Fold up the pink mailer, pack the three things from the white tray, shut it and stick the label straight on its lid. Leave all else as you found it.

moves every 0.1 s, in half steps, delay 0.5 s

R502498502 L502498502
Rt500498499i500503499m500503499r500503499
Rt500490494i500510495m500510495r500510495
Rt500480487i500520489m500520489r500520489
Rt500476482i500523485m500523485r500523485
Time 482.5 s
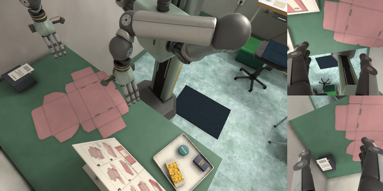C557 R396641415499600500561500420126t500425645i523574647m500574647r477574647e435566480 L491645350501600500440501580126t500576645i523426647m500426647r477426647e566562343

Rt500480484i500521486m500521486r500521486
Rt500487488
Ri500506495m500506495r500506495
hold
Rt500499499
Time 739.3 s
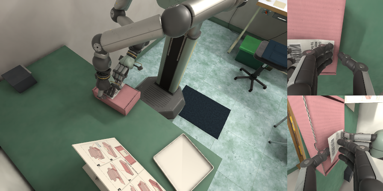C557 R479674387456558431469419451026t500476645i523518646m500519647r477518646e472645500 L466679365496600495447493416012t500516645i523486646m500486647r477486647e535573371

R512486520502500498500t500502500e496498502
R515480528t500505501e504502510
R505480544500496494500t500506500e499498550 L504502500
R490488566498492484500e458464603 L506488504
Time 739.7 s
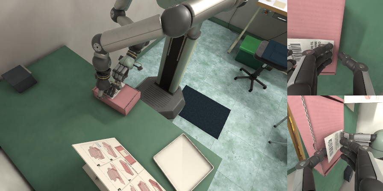C557 R479674387456558431469418451032t500471644i523520646m500521647r477521646e472645500 L466679365496600495447494416012t500516645i523486647m500486647r477485647e535573371

R472490579498492480500e413420628 L510478510
R460486577498492480500t500502500 L517482524i500500499m500500499r500501500
R454482571498492482500 L523496535i500501499m500501499
R450480567500492484500 L521512530
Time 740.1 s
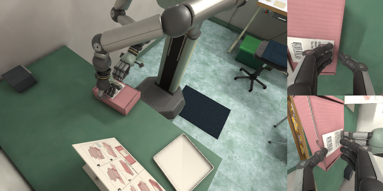C557 R481672391457559431469419450031t500472644i523521646m500521647r477521646e472645501 L466679365496600494447493416012t500516645i523486647m500486647r477486647e535573371

R444478567502492484500 L514522514i500501500m500501500
R451482555502492486500 L506520504
R467488539500496490500 L504510500
R482494520500498494500 L504496502r500499500
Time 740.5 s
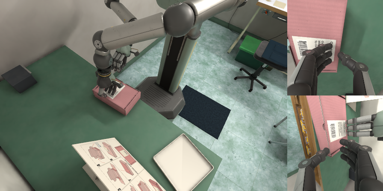C557 R474669408470563428461423449027t500476645i523521646m500521647r477521646e453623530 L468676368496600494447493416013t500516645i523485647m500485647r477485647e537570368

L506480504
L514478518
L527488537
L527508535
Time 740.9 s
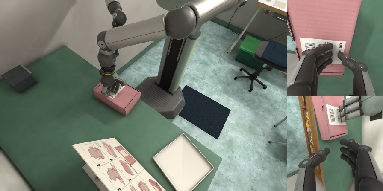C557 R463664420480566428456428447026t500477645i523521646m500521647r477521646e442597542 L470679371496600494447493416011t500516645i523486646m500486646r477487647e538572367

L514522520
L506522504
L502512500
L502496500
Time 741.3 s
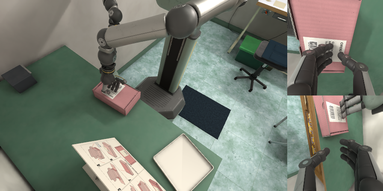C557 R461664422482566427455429447026t500477645i523521646m500521647r477521646e442595543 L472677374496600494447493416012t500516645i523486647m500486647r477486647e540569365

L504478504
L514476518500500500500i500499500e502480496
L527488537
L527508535
